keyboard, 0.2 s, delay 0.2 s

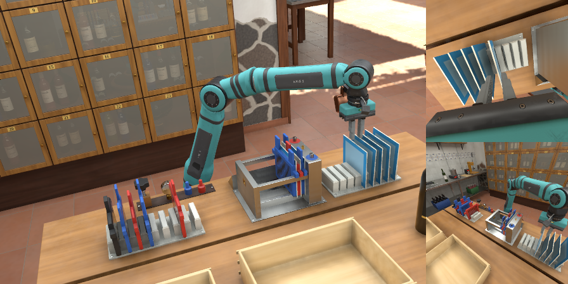R 421 739 1353, -1 100 0, -97 -1 -23, 20. Base. Camera 1829, -5 46 88, 99 12 0

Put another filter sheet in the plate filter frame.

> f9
